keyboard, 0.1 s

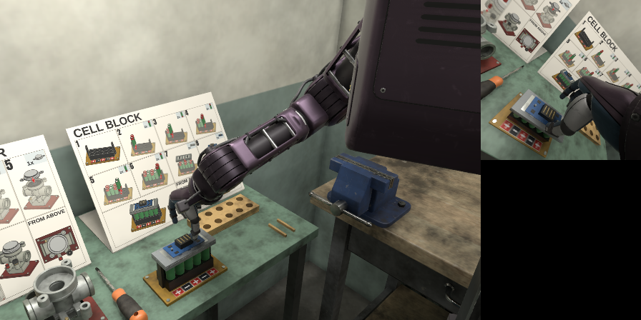R -103 485 629, -4 100 2, -67 -4 74, 35, tips 13 7 104, 13 72 105, 6 37 61, -9 34 53, -18 32 48. Camera 1415, 1 47 89, 100 -2 0

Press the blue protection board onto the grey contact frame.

> a1 r6 s3 q1
